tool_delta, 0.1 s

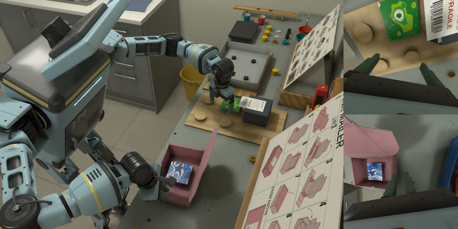R -91 913 554, 32 94 14, -9 17 -98, 20. L 156 987 1053, 0 100 -2, 60 -1 -80, 110. Base. Camera 1085, -5 70 71, 100 7 0

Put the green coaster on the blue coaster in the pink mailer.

R500500500 L559488508500501469500
